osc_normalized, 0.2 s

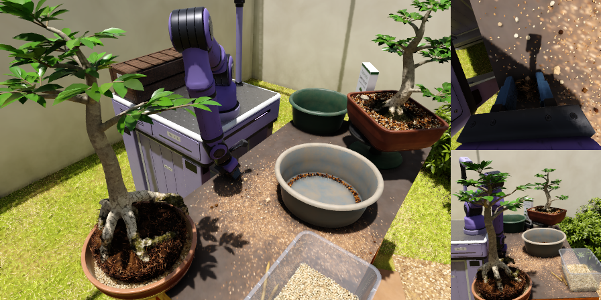R 455 -245 20, 5 46 -89, 99 -10 0, 37. Camera 1068 -980 788, -54 62 -57, 76 65 -1

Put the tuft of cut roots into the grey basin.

[0.000, 0.000, 0.000, 0.000, 0.000, 0.000, 0.27]
